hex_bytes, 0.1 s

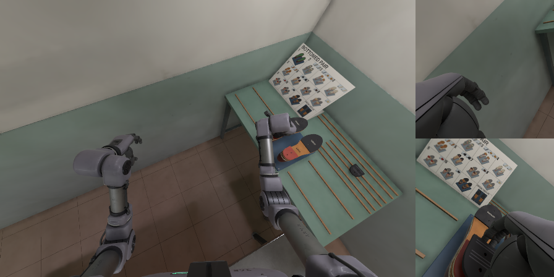R 387 688 337, 0 100 0, 91 0 42, 60, tips 15 9 124, 24 84 125, 5 84 125, -12 43 56, -28 40 51. L -320 594 200, 0 100 0, 4 0 -100, 63, tips 15 -7 124, 24 -86 125, 5 -86 125, -11 -40 66, -27 -38 59. Base. Camera 1652, 0 92 39, 100 0 0

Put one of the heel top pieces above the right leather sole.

80D7F183380C8067F285980080080080080080080080080080080080080080080080080080080080080055A800800800800800800800800800800800800800800800801805801
